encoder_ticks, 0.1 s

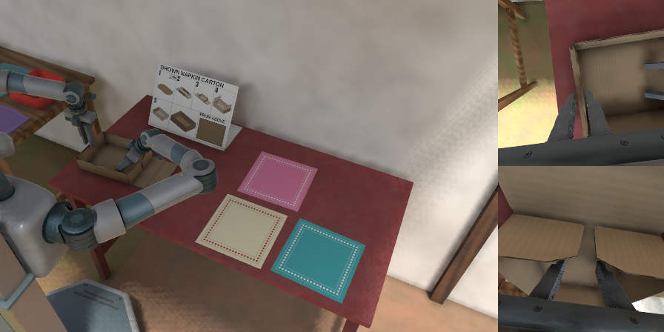R joints 90 40 -98 107 -73 45 -31, 581 -24 820, 1 66 -76, -100 1 0, 56. L joints 115 31 -114 104 108 -75 66, 583 140 883, 0 0 -100, -1 -100 0, 20. Torso joints 548. Base. Camera -519 -985 2158, 67 23 -70, 34 -94 2
3069,2498,934,3265,1221,2564,1694,56,3355,2396,753,3236,3282,1195,2801,20,548,0,0,2048

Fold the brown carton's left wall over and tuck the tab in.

3066,2492,925,3262,1210,2563,1699,57,3358,2395,756,3231,3288,1188,2798,20,547,0,0,2048
